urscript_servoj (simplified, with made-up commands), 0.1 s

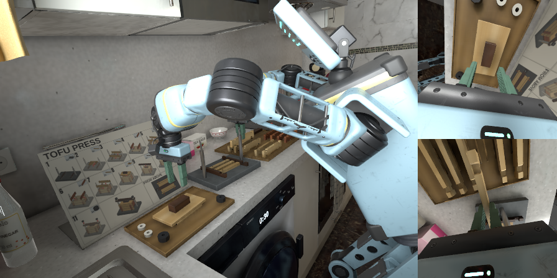R joints 138 29 -108 94 -71 82 -16, 524 -139 111, -1 0 -100, -97 24 1, 11. L joints -21 138 38 90 121 -73 109, 541 347 117, -1 1 -100, 99 -15 -1, 46. Torso joints 413. Base. Camera 70 908 459, 49 -82 -29, -87 -48 -11
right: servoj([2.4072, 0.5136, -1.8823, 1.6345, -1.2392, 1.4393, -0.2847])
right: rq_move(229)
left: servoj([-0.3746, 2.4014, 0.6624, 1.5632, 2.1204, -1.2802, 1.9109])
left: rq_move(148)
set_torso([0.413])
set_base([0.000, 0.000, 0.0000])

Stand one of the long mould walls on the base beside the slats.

right: servoj([2.3702, 0.3355, -1.8540, 1.4577, -1.2294, 1.4497, -0.2410])
right: rq_move(255)
left: servoj([-0.3738, 2.4004, 0.6628, 1.5634, 2.1208, -1.2802, 1.9101])
set_base([0.000, 0.000, -0.0001])
